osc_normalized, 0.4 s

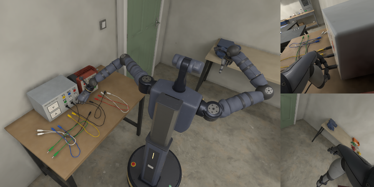R 505 -188 397, 0 0 -100, 100 0 0, 96, tips 15 -12 123, 21 106 124, 4 106 125, -13 107 122, -28 104 102. L -107 728 36, -2 36 -93, 100 7 1, 0, tips 15 -40 106, 19 -55 108, 6 -45 62, -10 -43 56, -22 -42 51. Base. Camera -773 -149 1107, 66 32 -68, 49 -87 7

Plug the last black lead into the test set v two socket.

[0.000, 0.000, 0.000, 0.000, 0.000, 0.000, -1.00, 0.000, 0.000, 0.000, 0.000, 0.000, 0.000, 0.000, 0.000, 0.000, 0.000, 0.000, 0.000, 0.000, 0.000, 0.000, -0.009, 0.003, 0.002, -0.007, -0.006, 0.007, 1.00, 0.000, 0.000, 0.000, 0.000, 0.000, 0.000, 0.000, 0.000, 0.000, 0.000, 0.000, 0.000, 0.000, 0.000, 0.000, 0.000, 0.000, 0.000]
